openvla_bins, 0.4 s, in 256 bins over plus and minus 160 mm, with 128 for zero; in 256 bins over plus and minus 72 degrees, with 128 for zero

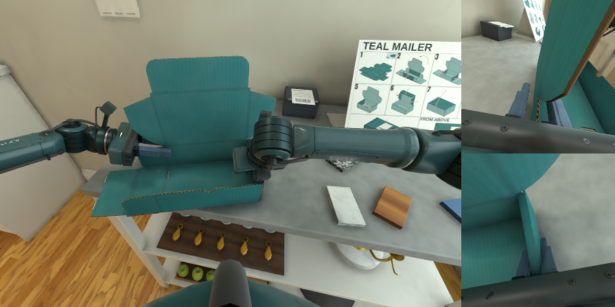R 57 42 526, -6 31 95, 99 -9 9, 9. L -165 -15 521, 96 11 26, 12 69 -72, 29. Base. Head 0 42. Camera 406, 0 -74 -67

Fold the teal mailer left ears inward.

128 128 128 128 128 128 0 91 143 127 125 122 133 135 128 128 128 128 128
